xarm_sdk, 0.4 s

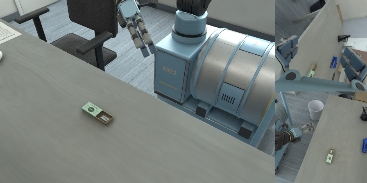R 91 645 167, -74 34 -58, -26 64 72, 120. Camera -261 1148 575, 45 -57 -69, -79 -61 -1
arm.set_servo_cartesian([91.1, 644.6, 167.1, 128.8, -22.8, -132.0])
arm.set_gripper_position(849)

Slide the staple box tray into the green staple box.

arm.set_servo_cartesian([103.7, 673.0, 153.0, 130.6, -4.8, -131.3])
